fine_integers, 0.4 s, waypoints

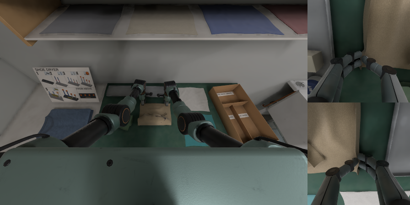R 560 -107 18, 1 0 -100, 100 0 1, 0, tips 0 -9 146, 12 5 147, -12 7 147. L 573 92 16, 0 -1 -100, -100 -1 0, 0, tips 0 14 144, 12 0 145, -12 1 144. Base. Head 0 60. Camera 120 0 801, 49 0 -87, 0 -100 0
56035,-10683,1803,22143,22252,89,0,0,-914,14616,1151,496,14711,-1152,670,14718,57255,9161,1602,22270,-22080,30,0,0,1426,14410,1152,-34,14545,-1151,54,14445,0,0,0,3,10516

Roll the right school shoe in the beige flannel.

55890,-10690,2422,22481,22571,827,0,0,1856,12992,1152,-1736,13538,-1151,-1546,13569,57233,9205,2333,21869,-21672,919,0,0,-787,13286,1152,1650,13613,-1152,1503,13649,16,-2,0,-16,10518
